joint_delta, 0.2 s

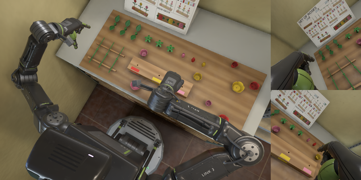R joints 99 35 -82 126 66 -97 89, 419 -75 223, 0 0 -100, 100 0 0, 72, tips 15 -12 123, 16 105 124, 6 44 74, -10 40 66, -22 39 60. L joints 41 69 -7 115 70 -96 26, 436 390 251, 0 0 -100, -100 0 0, 72, tips 15 12 123, 16 -105 124, 6 -44 74, -10 -40 66, -22 -39 60. Torso joints 380. Base. Camera 231 -142 1017, 12 22 -97, 49 -86 -14

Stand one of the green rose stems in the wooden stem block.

R500500500500500500500499t500500500i500500500m500500500r500499500l501500500 L507490490495500494511499t500500500i500500500m500500501r500500500l500500500 B500500500
